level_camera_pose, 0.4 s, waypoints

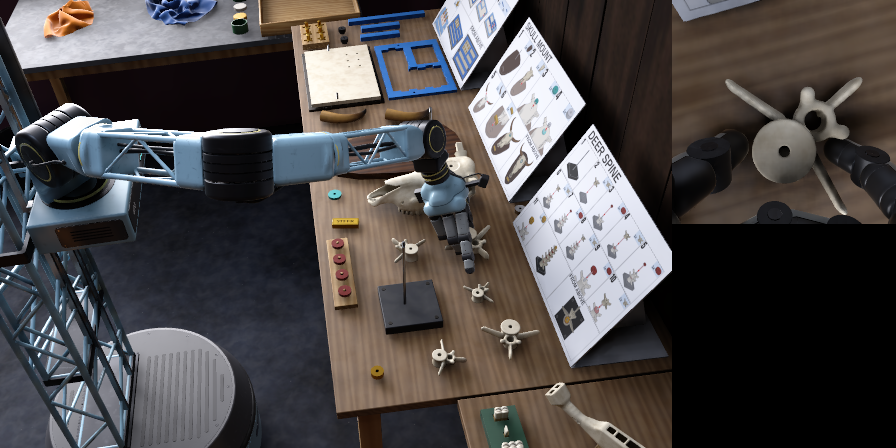R 205 1162 1217, 36 93 -10, -25 0 -97, 56, tips 0 -39 176, 30 125 157, 0 41 178, -30 -25 119. Base. Camera 2041, -5 67 74, 100 8 0
R551791554536593490475500403056t500500500i500500500m500500500r500500500 B500500500

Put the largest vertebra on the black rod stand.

R552791554536593490475499403044t500508500i500502497m500488500r500500501
